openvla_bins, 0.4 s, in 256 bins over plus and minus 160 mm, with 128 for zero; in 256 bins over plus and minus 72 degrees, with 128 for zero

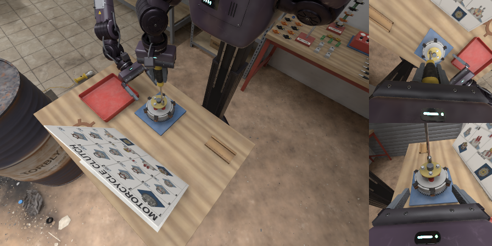R -175 -149 758, 61 75 24, -66 65 -38, 110. L -87 -158 578, -5 46 89, -99 -16 3, 29. Base. Camera 1539, 4 -47 -88

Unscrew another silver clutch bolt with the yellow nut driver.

128 128 128 128 128 128 255 130 128 128 132 86 49 1 128 128 128
